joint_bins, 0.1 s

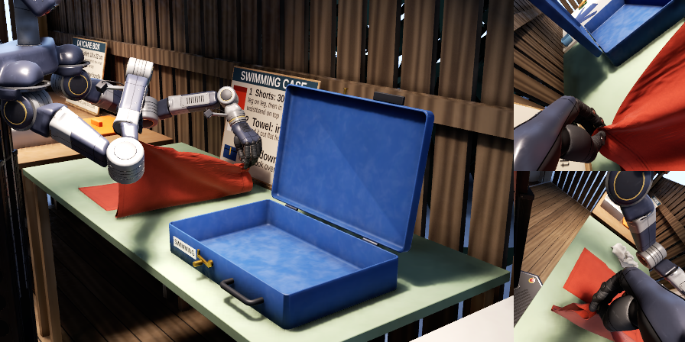R joints 15 69 -55 110 98 -96 -25, 289 27 268, 0 0 -100, -45 89 1, 0, tips 14 54 118, 23 46 122, 4 59 126, -13 50 122, -28 52 109. L joints 39 66 -58 54 79 -74 -50, 634 252 117, 0 0 -100, -60 80 0, 0, tips 17 -50 119, 22 -61 126, 4 -55 125, -12 -51 122, -28 -52 109. Torso joints 604. Base. Camera 678 -1886 716, 0 96 -28, 100 0 -1

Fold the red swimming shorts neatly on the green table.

128 128 128 128 128 128 128 0 128 128 128 128 128 128 128 128 128 128 128 128 128 128 128 128 128 128 127 128 128 127 0 128 128 128 128 128 128 128 128 128 128 128 128 128 128 128 128 119 141 128
